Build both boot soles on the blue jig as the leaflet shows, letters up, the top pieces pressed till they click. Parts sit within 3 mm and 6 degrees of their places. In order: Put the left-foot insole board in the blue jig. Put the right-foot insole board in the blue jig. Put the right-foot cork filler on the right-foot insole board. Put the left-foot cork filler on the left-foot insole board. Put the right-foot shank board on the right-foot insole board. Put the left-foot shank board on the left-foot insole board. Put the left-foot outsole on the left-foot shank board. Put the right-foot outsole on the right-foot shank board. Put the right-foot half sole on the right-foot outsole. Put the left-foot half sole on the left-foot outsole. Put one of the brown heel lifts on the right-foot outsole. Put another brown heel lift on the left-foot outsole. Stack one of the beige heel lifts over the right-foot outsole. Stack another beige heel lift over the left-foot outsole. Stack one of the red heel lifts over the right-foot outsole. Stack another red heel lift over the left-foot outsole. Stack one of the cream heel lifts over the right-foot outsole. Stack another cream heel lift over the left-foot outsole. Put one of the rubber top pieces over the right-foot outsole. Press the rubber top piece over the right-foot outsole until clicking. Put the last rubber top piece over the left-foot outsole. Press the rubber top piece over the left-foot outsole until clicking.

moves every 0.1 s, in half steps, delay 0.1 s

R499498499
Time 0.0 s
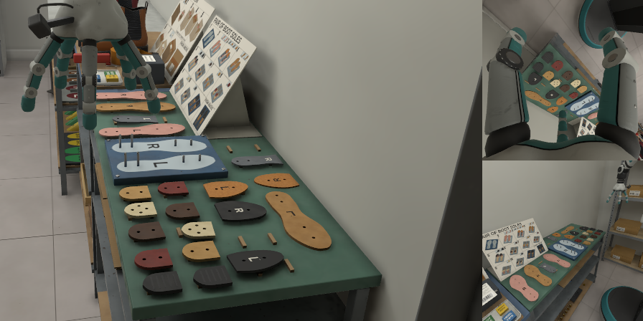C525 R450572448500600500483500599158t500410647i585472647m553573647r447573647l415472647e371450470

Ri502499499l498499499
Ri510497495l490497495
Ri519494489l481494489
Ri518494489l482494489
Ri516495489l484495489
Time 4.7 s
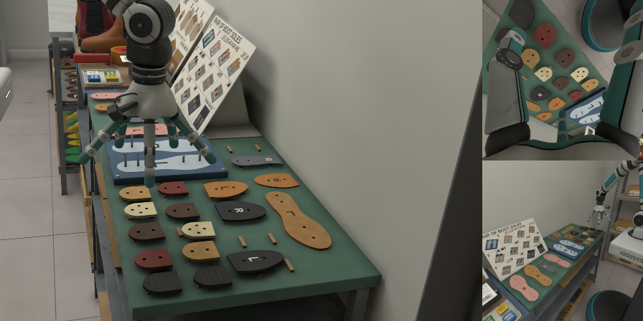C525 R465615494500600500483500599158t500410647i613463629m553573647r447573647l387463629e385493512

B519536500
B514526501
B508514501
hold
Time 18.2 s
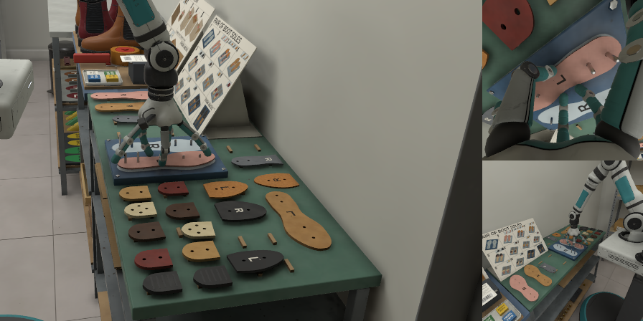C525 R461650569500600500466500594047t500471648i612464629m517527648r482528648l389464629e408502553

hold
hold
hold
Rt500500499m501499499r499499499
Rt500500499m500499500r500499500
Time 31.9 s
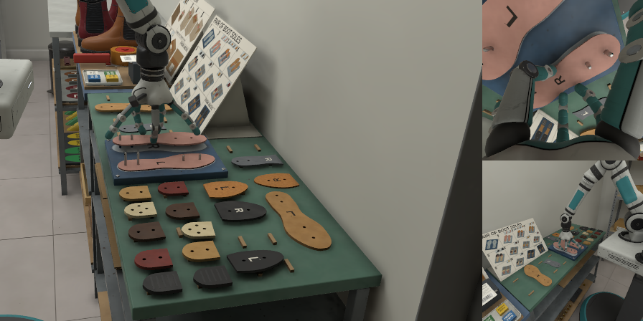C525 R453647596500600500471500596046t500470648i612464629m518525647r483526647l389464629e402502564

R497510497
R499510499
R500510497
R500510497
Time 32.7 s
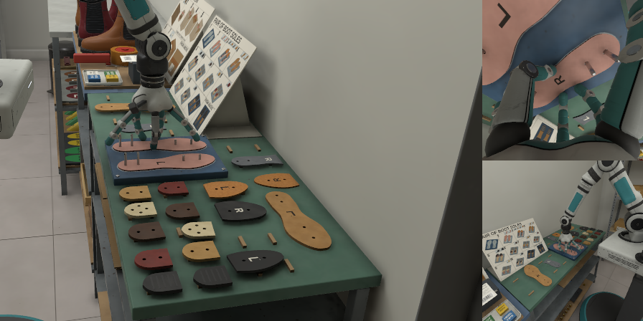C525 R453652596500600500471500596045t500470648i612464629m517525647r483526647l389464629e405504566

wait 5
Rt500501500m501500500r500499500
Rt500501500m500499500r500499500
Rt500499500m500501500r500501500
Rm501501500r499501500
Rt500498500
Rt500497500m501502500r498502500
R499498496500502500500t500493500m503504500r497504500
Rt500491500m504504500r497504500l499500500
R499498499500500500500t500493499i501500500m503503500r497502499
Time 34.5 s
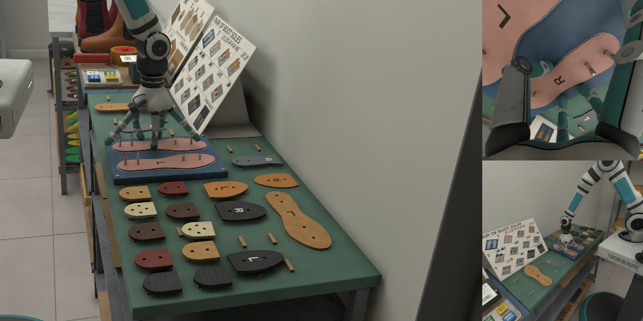C525 R453652596500600499471501596058t500462646i613463629m522530647r478530646l387463629e405504566

R499494499t500501500
R499488499
R499482499
R497476497
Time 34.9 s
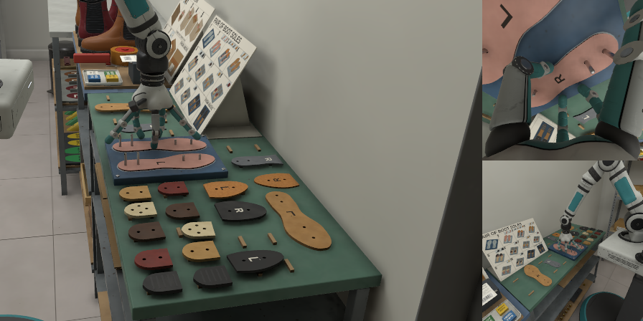C525 R453650596500600499471501596058t500463647i613463629m522530647r478530646l387464629e404503565

R497470497
R500470497
R500478497
R499486499
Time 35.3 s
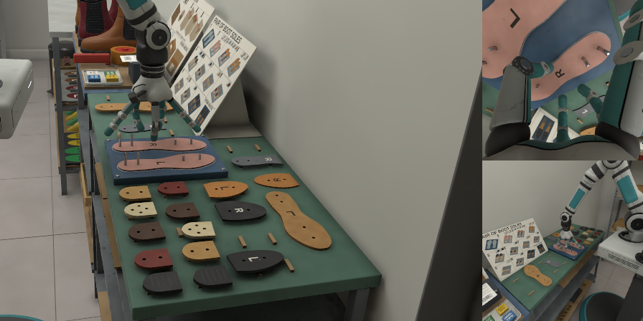C525 R453645596500600499471501596058t500463647i613463629m522530647r478530646l387464629e401501563

hold
hold
hold
Rt500486500i500500499m508512500r492511500l500500499
Rl512504510
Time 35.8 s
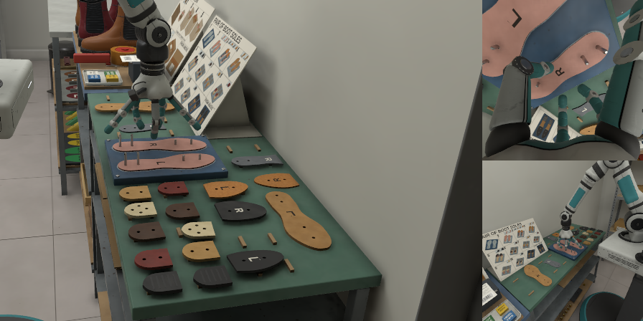C525 R453644596500600499471501596058t500463647i613463629m522530647r478530646l387464629e400500563

Ri499500500l513504510
Rl521506514
Rl525508514
Rl526508512
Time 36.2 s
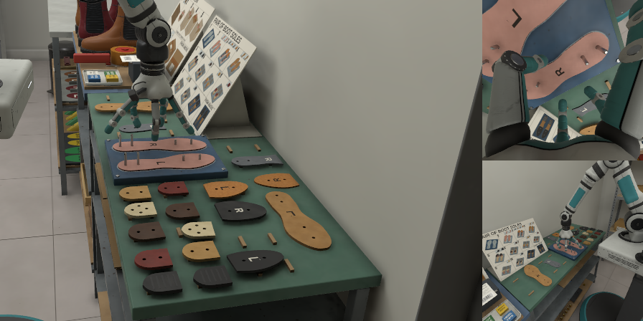C525 R453644596500600499471501596085t500449647i612464629m529541647r471541646l407470645e400500563

Rl527509509
Rl528509507
Rl528509504
Rl528509501
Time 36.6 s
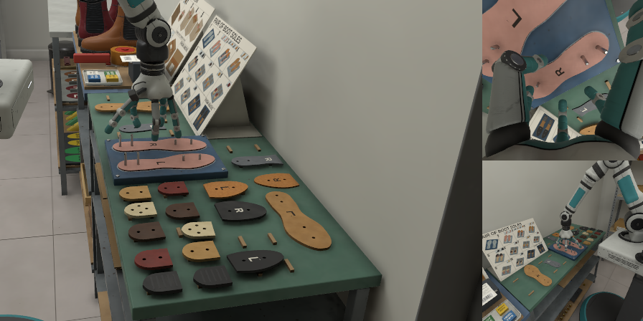C525 R453644596500600499471501596085t500449647i612464629m530541647r470541646l439480656e400500563

Rl528509499
Rl528509496
R500496497l527509493
R504488496l527509491
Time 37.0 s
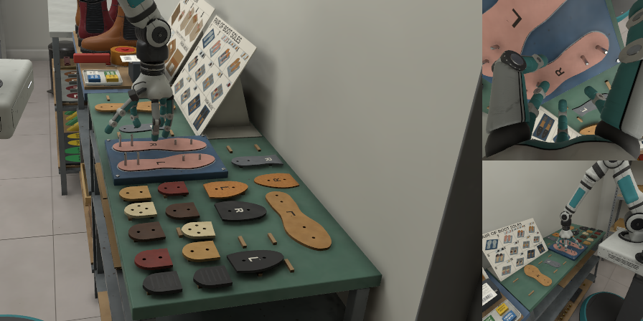C525 R453644596500600499471501596085t500449647i612464629m530541647r470541646l467489656e400500563

R511478494l526508488
R527476487l524508486
R546478481l521507486
R566484475l515505487
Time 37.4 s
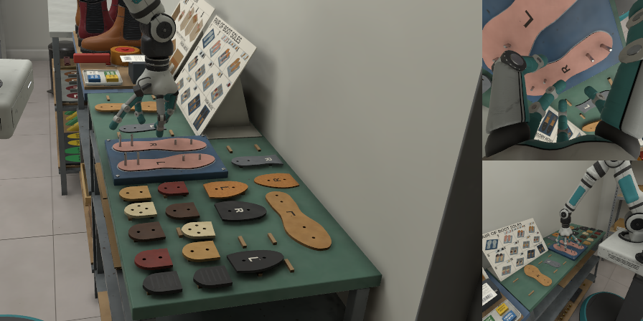C525 R457640594500600499471501596086t500449647i612464629m530542647r470541646l502501642e399499561

R580488469l510503489
R590494465500498500500l506502491
R596498462l505501492
R599498462l504501492
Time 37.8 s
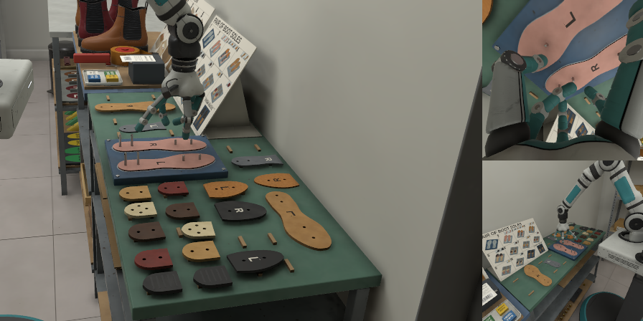C525 R475638588499600500470500595086t500449647i612464629m530542647r470541646l515505629e407503559

R597498464501498499500l504501491
R597498464l503501492
R596498462l502501492
R597498464l502501491
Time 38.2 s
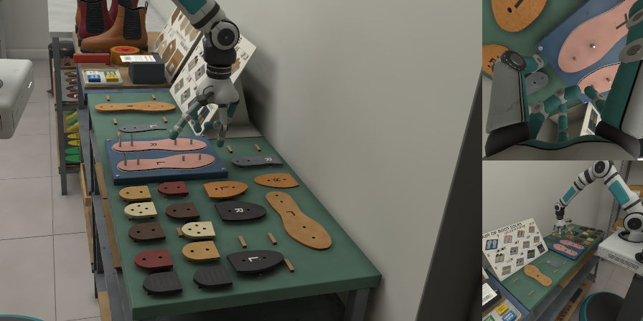C525 R493638581499600500469499595086t500449647i612464629m530542647r470541646l519506620e419511557

R597500464499498499500l502501491
R596502462l501500491
R594506464l501500491
R589514467l500500492
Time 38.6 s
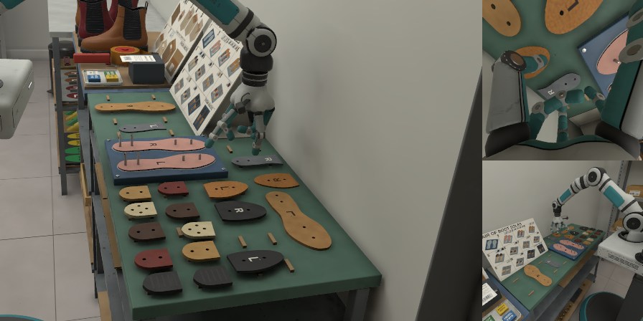C525 R515638573499600500469500595086t500449647i612464629m530542647r470541646l521507610e430522554

R577522469l500500492
R558530478500498497500l499500492
R538534484l499500492
R520530491l499500494
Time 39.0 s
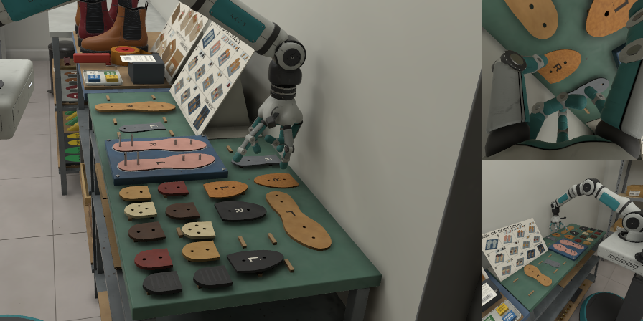C525 R532644567499600500468500595086t500449647i612464629m530542647r470541646l521507598e440537552

R507520496
R500510497
hold
R499498499
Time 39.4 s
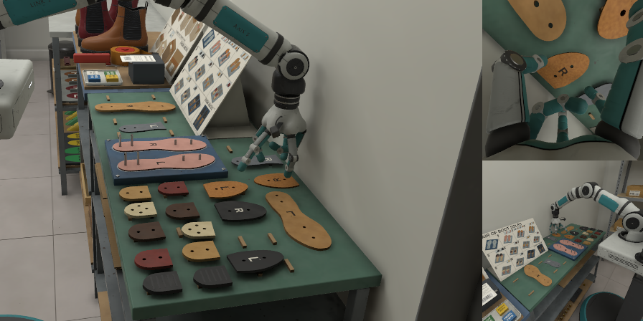C525 R534648566500600500468500595086t500449647i612464629m530542647r470541646l520507594e443542552

hold
hold
hold
R499506499500506500500
R499516499501514501500
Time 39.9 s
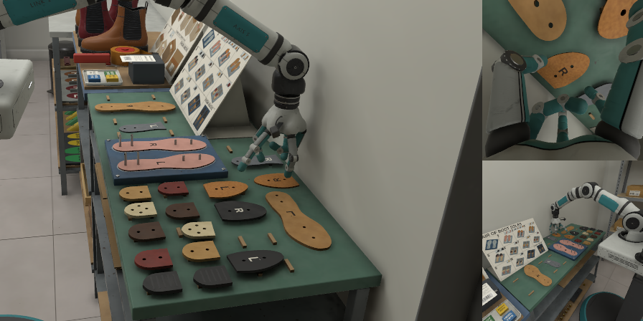C525 R534648566500600500468501595086t500449647i612464629m530542647r470541646l520507594e443542552

R499524501501520501500
R499526501501522499500
R499524501501514499500
R499520499
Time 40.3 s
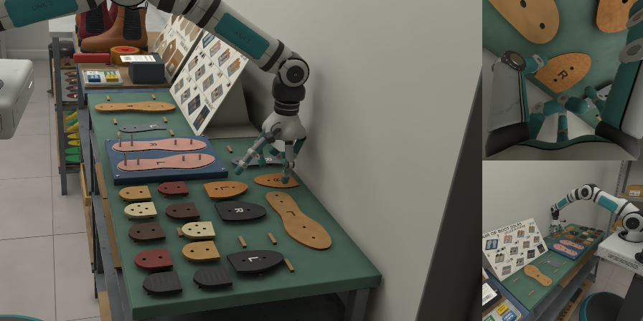C525 R534652567500600500478500598086t500449647i612464629m530542647r470541646l520507594e444545552

R497514497
R497508497
hold
R499500499
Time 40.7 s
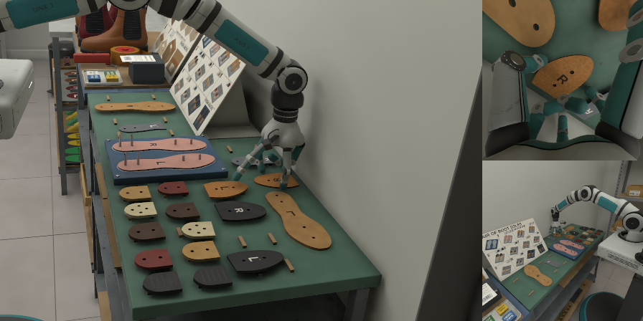C525 R534657567500600500482500598086t500449647i612464629m530542647r470541646l520507594e445547552

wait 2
Rt500511500m498496500r506492500
Rt500512500m491487500
Rm491486500r505493500
Rt500508500m490486500r504494500
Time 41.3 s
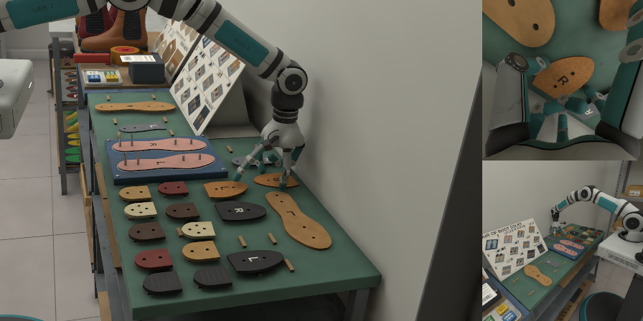C525 R534657567500600501482499598075t500456647i612464629m528538647r474537646l520507594e445547552

Rt500509499m491488498r504492500
Rt500509499m491487497r503494500
Rt500511498m490485495r503493499
Rt500512496m489484493r504493498
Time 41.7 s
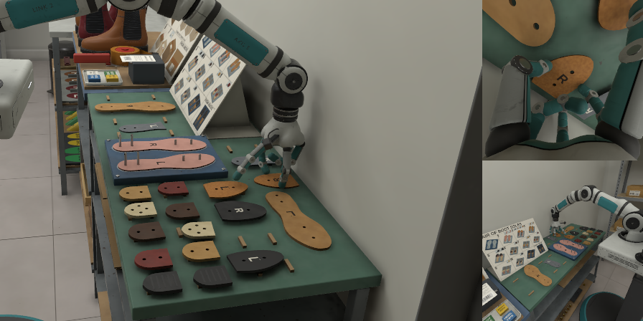C525 R534656567500600501482499598063t500459648i612464629m522530648r476534648l520507594e445547552

Rt500514495m489483492r504493497
hold
hold
hold
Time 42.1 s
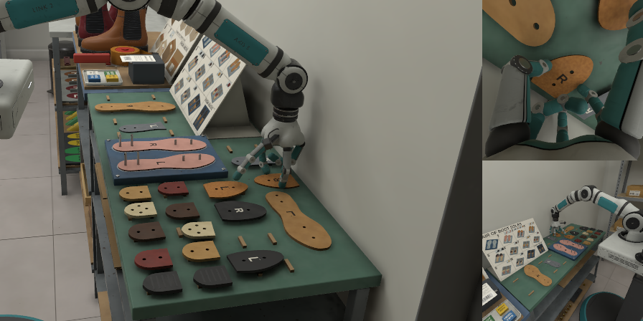C525 R534656567500600500482500598063t500459648i612464629m521530648r475533647l520507594e445547552

R497500497
hold
R499496499
R499492499
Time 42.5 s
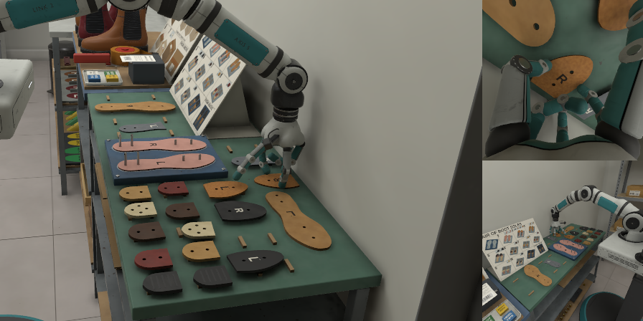C525 R534656567500600500482500598063t500459648i612464629m520530648r475533647l520507594e445547552

R499488499
R497484497
R496476499500506500500
R492468500500514500500
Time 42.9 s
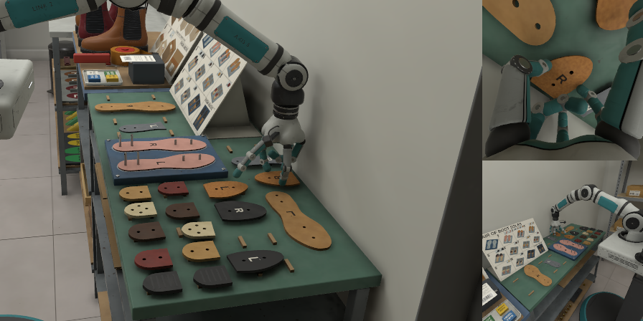C525 R534655567500600500482500598062t500459648i612464629m519530648r476533647l520507594e444546552

R477460509500532500500
R463454515500552500500
R451458522500566500500
R444470526500574500500
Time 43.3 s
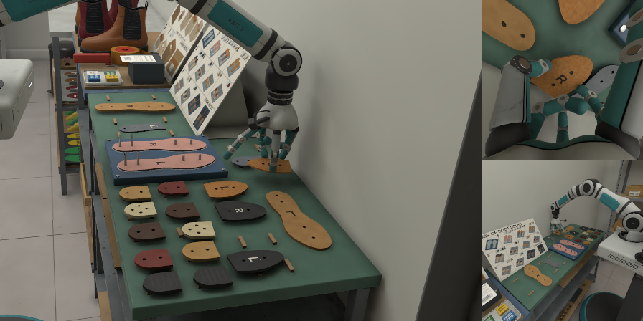C525 R530647569500600500505500600062t500459648i612464629m519530648r476533647l520507594e441537553

R444480526501578501500
R445486525501580501500
R448492522500580503500
R451494522499580501500
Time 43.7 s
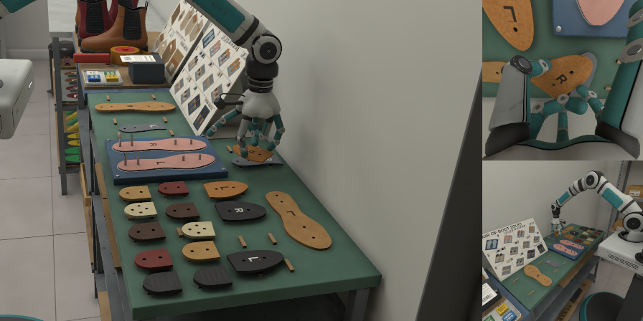C525 R517642575500600500564500577062t500459648i612464629m519530648r476533647l520507594e433526555

R451496522500578500500
R451496522501578501500
R452498520501578501500
R454498519500580500500
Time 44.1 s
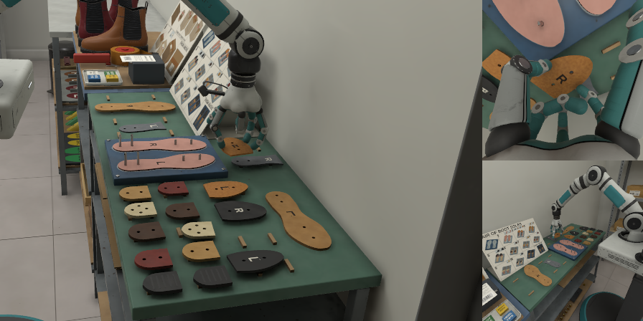C525 R507642581500600500596500529062t500459648i612464629m519530648r476533647l520507594e428520557

R452498520500580500500
R451498522501580501500
R451498522501578501500
R449498520500578500500
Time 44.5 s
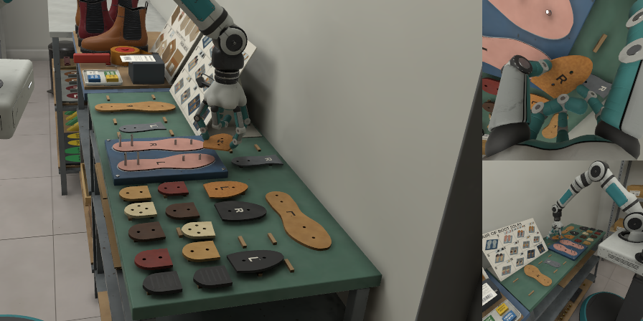C525 R497642585500600500596500471062t500459648i612464629m519530648r476533647l520507594e423515559

R448498522500580500500
R447498523501580501500
R441498526501578501500
R439498528500578500500
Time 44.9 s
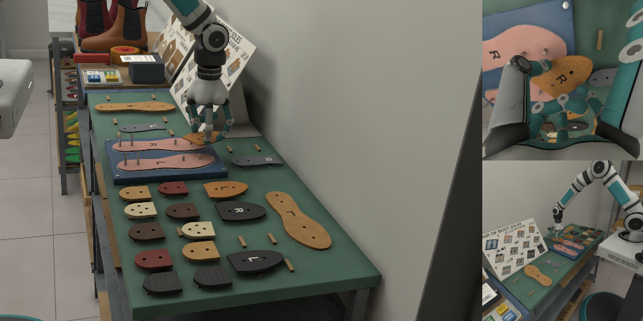C525 R486642591500600500564501423062t500459648i612464629m519530648r476533647l520507594e417511561

R439500528500570500500
R444504523500558500500
R459508516501540501500
R477510509501524501500
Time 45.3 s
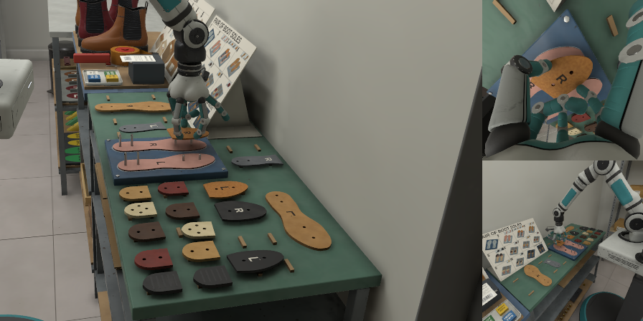C525 R474643597500600500521500402062t500459648i612464629m519530648r476533647l520507594e411507564

R490508502
R496504499500502500500
hold
hold
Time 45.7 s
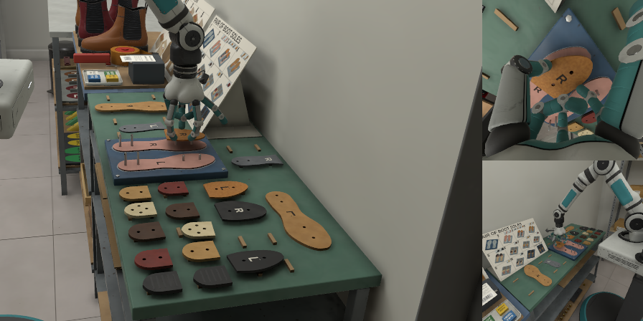C525 R473644598500600500514500401062t500459648i612464629m519530648r476533647l520507594e411507565

R500496497500500500500
hold
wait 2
R497500497
R499504499499496499500
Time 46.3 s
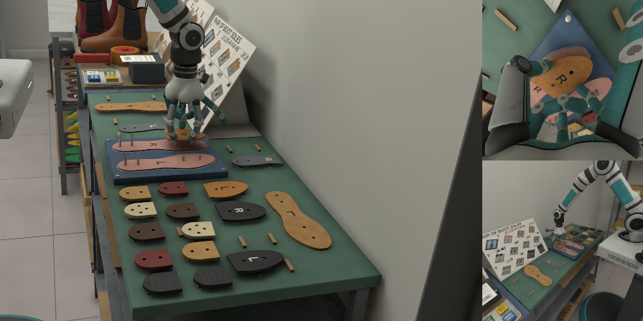C525 R473644598500600500514500401062t500459648i612464629m519530648r476533647l520507594e411507565

R500506497499492499500
R500506497500490497500
R500506497500492497500
R499506499
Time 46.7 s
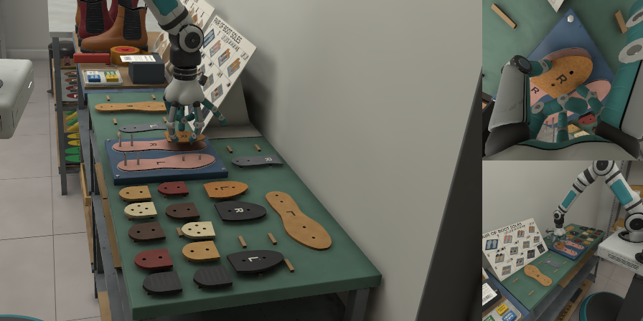C525 R473646598501600500520499402062t500459648i612464629m519530648r476533647l520507594e411508565

R499506499
R500506497
R499508496
R497510497
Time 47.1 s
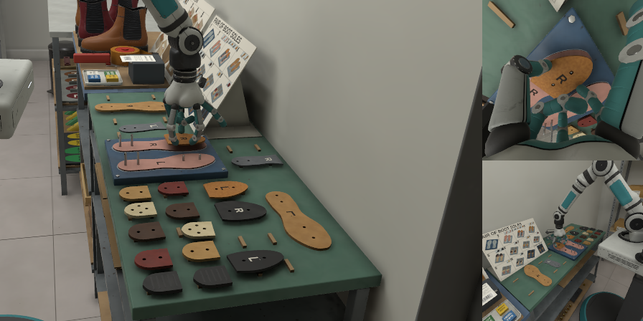C525 R473648598501600499521499402062t500459648i612464629m519530648r476533647l520507594e412509566

R499510499
R499508499
R499506499
hold
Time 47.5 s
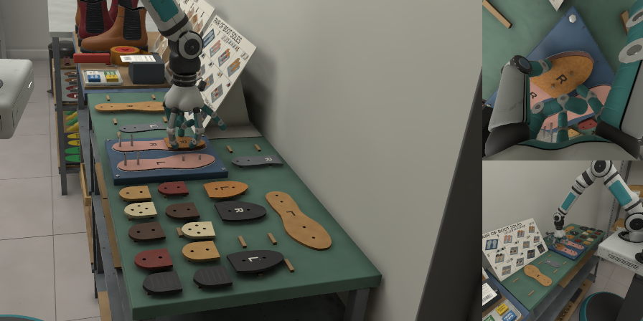C525 R473650598501600499521499402062t500459648i612464629m519530648r476533647l520507594e413510566

hold
Rt500491500m505507500r496506500
Rt500484499m510514500r493510500
Rt500477498m510514499r489515499
Rt500483498m508511500r496505500
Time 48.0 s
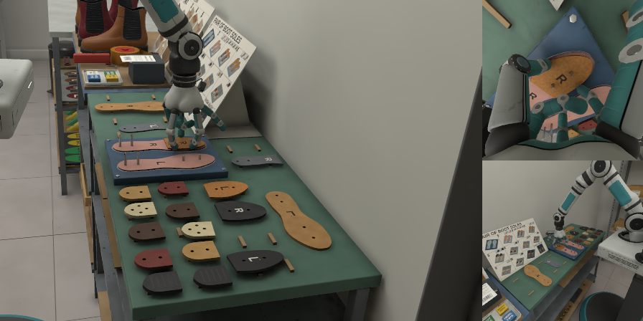C525 R473650598501600499521499402065t500457647i612464629m520531647r476534646l520507594e414510566

Rt500502500m502501499r501498500
Rt500512501m500496500
Rt500514501
Rr502498500
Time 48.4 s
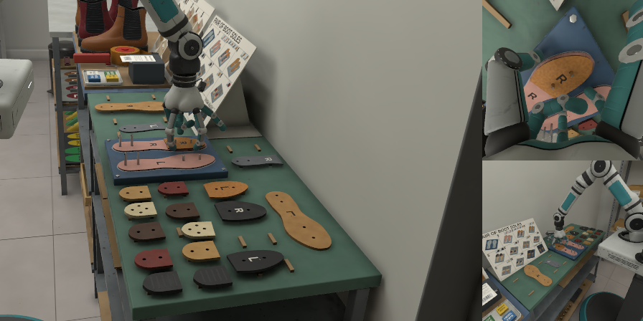C525 R473650598501600499521499402088t500444647i612464629m528542647r471540647l520507594e414510566

hold
Rr501499500
Rt500501500
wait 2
R499488496
R500476494
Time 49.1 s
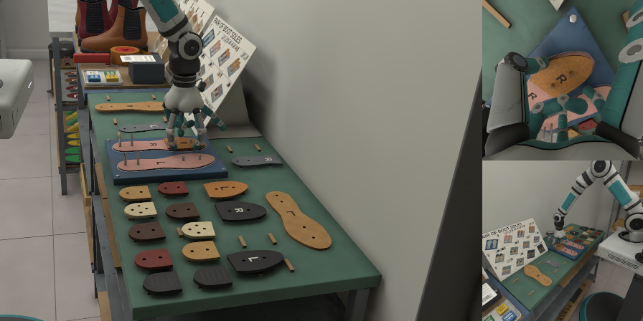C525 R473650598501600499521499402079t500453647i612464629m528539647r473538647l520507594e414510566

R501464484
R504460473501500501500
R505470460
R507486456
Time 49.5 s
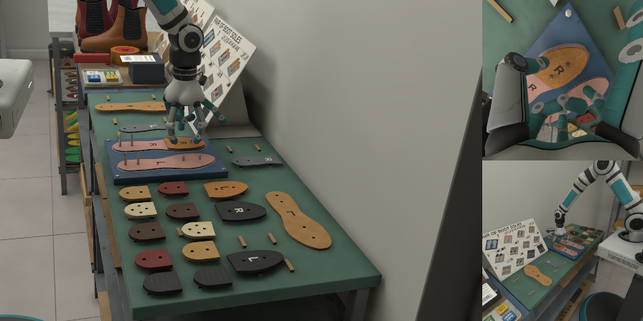C525 R473645596501600500520499402079t500453647i612464629m528539647r473538647l520507594e411507563

R504500465
R501506479500500503500
R500504492
R500500497500500500500
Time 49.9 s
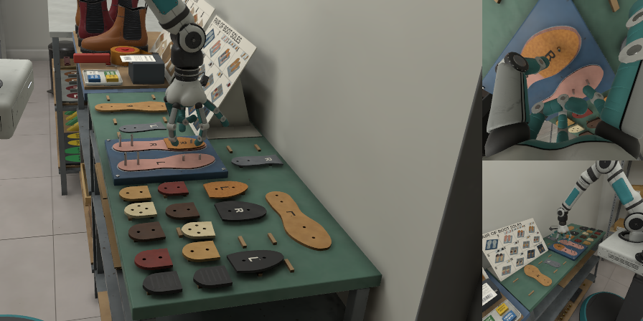C525 R474643588500600500521500402079t500453647i612464629m528539647r473538647l520507594e411506560

hold
hold
R501488493t500499500i500500501m501501500r499501500l489496525
R504480487t500497500r498502500l438480558
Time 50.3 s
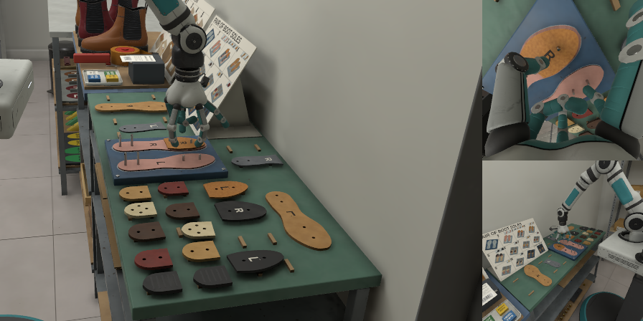C525 R475644588500600500521500402079t500453647i612464629m528539647r473538647l520507594e411506560

R511476474500498500500i501500500l376459539
R521478459500496500500t500498500
R533482443500494500500l420474487
R540488430500492500500l469490484
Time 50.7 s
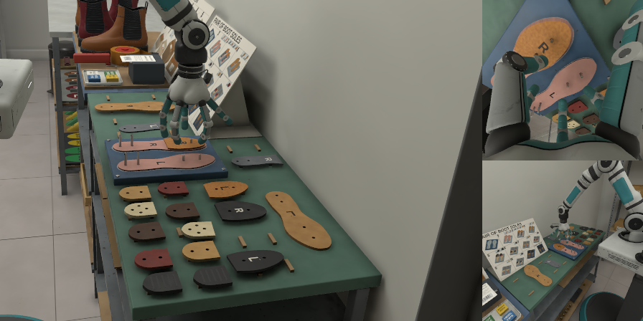C525 R477639583500600500522500402082t500450647i613463629m529539647r471540647l424475651e410504557

R547494420500490500500l488496491
R550498415500488500500l489497491
R550504412499486499500
R547508415499488499500
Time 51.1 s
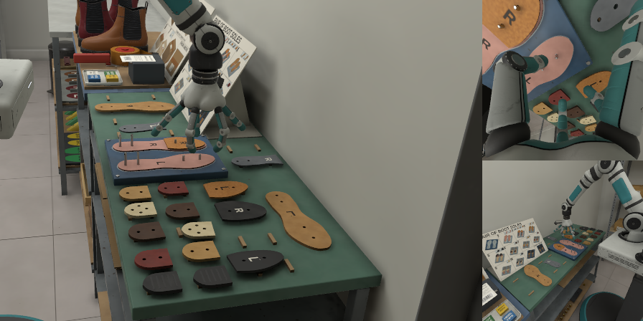C525 R487638567499600501529501404083t500450647i613463629m529539647r471540647l392465634e415506550

R543512422500490500500
R539518432500492500500
R529526447499494499500
R518528464499496499500
